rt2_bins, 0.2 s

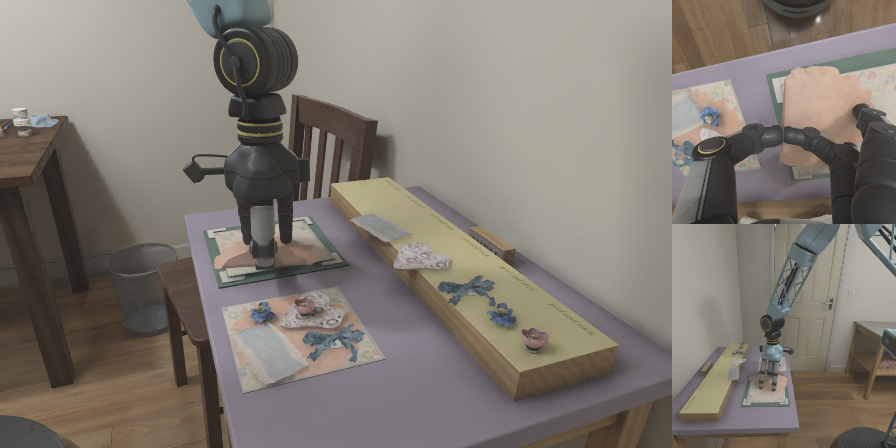R 673 -9 29, -1 -5 -100, -1 100 -5, 0, tips 0 -12 157, 30 97 175, 0 6 160, -30 98 175. Base. Camera 708 -638 373, 10 90 -42, 99 -10 1

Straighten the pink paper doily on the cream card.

0 127 130 131 127 128 128 255 128 128 128 128 128 128 128 128 128 128 128 128 128 128 128
